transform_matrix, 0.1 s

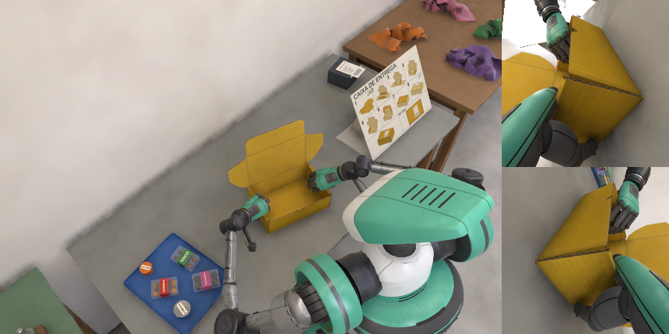R 521 -94 24, 54 5 -84, 6 99 10, 5, tips 16 36 124, 20 55 124, 5 57 124, -13 58 122, -28 59 110. L 536 152 27, 54 -19 -82, -1 97 -23, 18, tips 15 -31 123, 21 -63 125, 4 -64 125, -13 -63 122, -28 -65 110. Base. Camera -263 486 1378, 58 -23 -78, -46 -89 -7
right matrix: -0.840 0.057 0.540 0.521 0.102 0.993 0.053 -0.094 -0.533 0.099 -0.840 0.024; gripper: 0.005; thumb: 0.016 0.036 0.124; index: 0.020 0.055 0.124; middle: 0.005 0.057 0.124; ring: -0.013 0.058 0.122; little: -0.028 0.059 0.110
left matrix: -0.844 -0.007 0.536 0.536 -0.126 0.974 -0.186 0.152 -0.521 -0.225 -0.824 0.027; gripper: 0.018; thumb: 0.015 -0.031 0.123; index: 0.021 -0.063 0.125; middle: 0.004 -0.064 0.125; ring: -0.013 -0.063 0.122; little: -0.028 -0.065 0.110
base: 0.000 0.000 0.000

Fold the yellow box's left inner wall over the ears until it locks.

right matrix: -0.835 0.049 0.548 0.524 0.097 0.994 0.059 -0.095 -0.542 0.102 -0.834 0.017; gripper: 0.000; thumb: 0.017 0.051 0.118; index: 0.020 0.048 0.121; middle: 0.005 0.055 0.124; ring: -0.014 0.057 0.122; little: -0.027 0.058 0.109
left matrix: -0.834 0.021 0.551 0.539 -0.114 0.971 -0.211 0.154 -0.540 -0.239 -0.807 0.017; gripper: 0.000; thumb: 0.017 -0.053 0.116; index: 0.020 -0.052 0.121; middle: 0.004 -0.058 0.123; ring: -0.012 -0.060 0.121; little: -0.028 -0.064 0.110
